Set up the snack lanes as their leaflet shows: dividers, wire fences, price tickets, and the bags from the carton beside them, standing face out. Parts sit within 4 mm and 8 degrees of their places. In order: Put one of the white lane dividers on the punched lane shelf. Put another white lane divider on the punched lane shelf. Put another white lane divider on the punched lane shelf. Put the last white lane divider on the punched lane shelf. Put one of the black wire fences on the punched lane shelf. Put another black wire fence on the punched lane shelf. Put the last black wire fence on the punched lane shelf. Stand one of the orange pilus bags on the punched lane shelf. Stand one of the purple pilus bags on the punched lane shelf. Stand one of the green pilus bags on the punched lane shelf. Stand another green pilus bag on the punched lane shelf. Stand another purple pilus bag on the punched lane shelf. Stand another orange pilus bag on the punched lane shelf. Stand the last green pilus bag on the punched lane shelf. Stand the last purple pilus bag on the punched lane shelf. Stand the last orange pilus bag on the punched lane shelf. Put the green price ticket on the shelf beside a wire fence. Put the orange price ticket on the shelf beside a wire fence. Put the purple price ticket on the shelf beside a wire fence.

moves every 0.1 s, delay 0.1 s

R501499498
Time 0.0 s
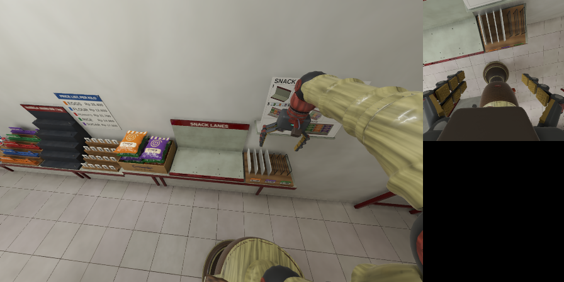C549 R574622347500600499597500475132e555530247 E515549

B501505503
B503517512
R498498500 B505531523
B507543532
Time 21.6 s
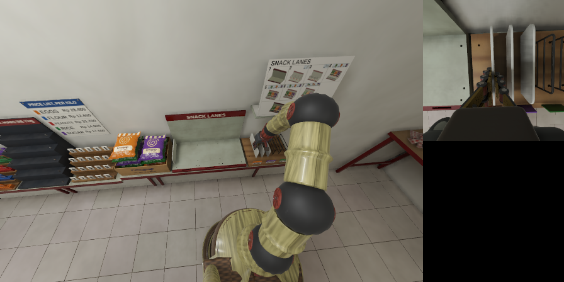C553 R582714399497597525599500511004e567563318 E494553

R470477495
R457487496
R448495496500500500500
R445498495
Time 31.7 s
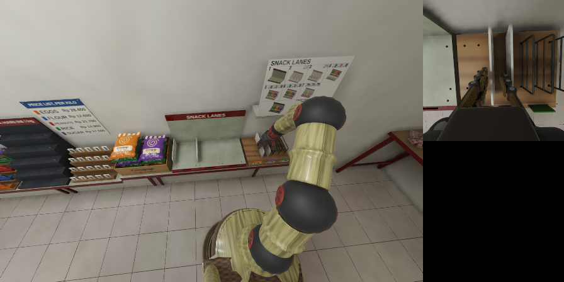C553 R594714400497597525599500511029e572567319 E494553

hold
R499498499500500500500
R499498499
hold
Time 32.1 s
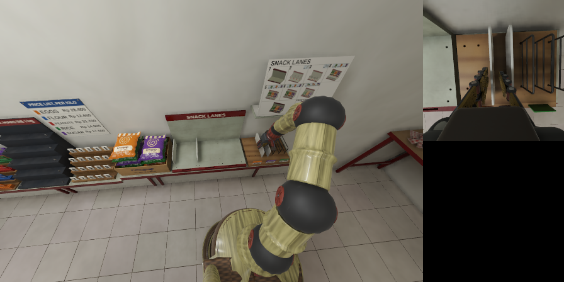C553 R594714400498597525600500510024e572566319 E494553

hold
hold
hold
hold
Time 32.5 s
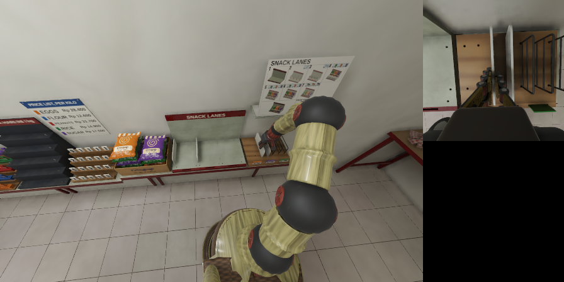C553 R593714400498597525600500510004e572567319 E494553

hold
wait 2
R499486499
R497474499
R488470497
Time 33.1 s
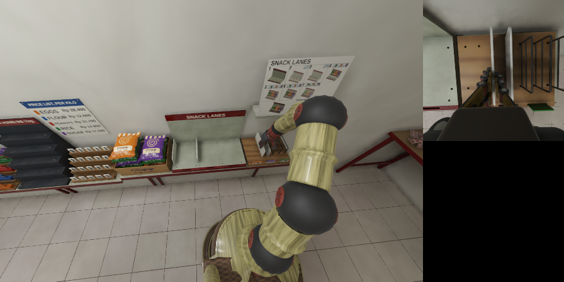C553 R593711400498597526600500510004e572565318 E494553

R475476496
R462486496
R452495496
R448499495
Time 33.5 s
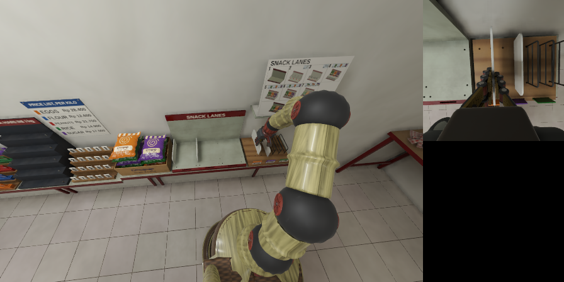C553 R581703399498597525600499510004e565559314 E494553

R448498495
R449498494
R449497494
R449498494
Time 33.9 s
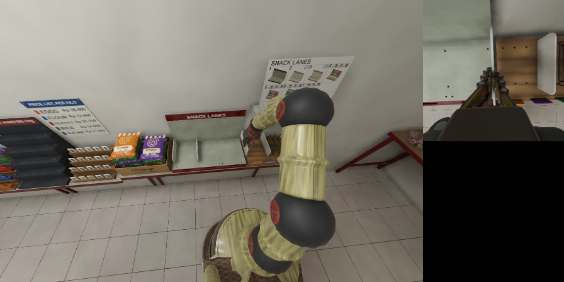C553 R559703397499597525600499510004e555556312 E494553

R449498495
R449498495
R449498495
R449498494
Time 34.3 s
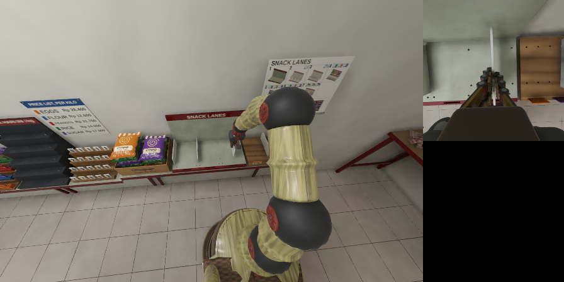C553 R537703395499597525600498510004e544555311 E494553

R452499494
R464506496
R479512497
R492509498
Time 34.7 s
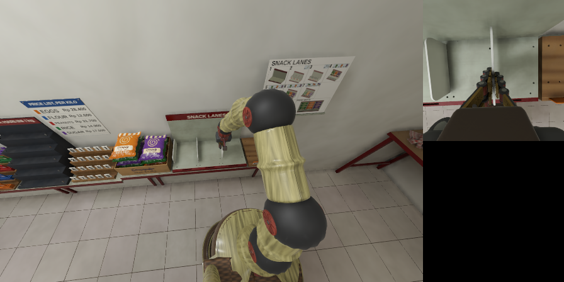C553 R519705394499597525600498510004e535556311 E494553

hold
hold
hold
hold
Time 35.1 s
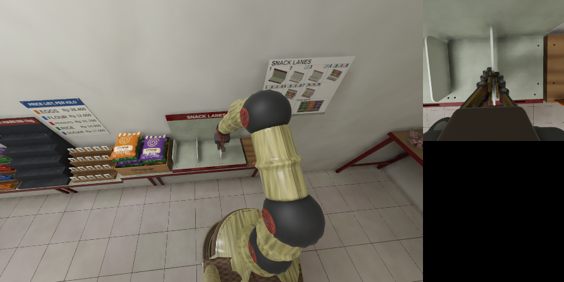C553 R517707393498597525600499510004e534557312 E494553

R500499500
R501500500
R502501499
R502503498500499501500
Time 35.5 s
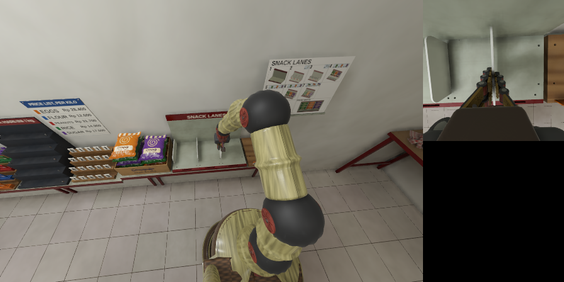C553 R517707393498597525600499510004e534558312 E494553

R501503498
R501503498
R501503499
R501504499
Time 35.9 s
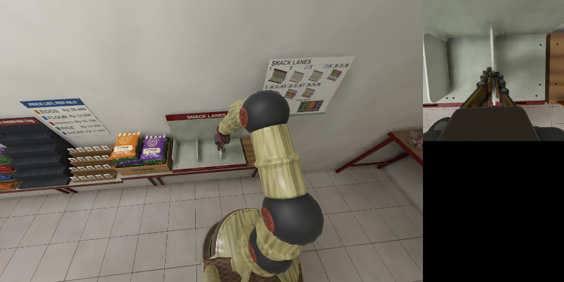C553 R517709393497597525599500511004e534559313 E494553

R501504499
R501504499
R501503499
R501503499
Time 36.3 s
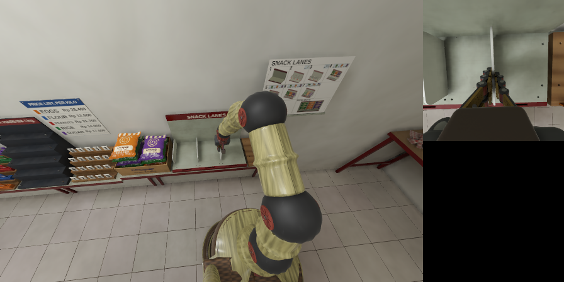C553 R517712393497597525599500511004e533560315 E494553

R501503499
R501503499
R501503499
hold
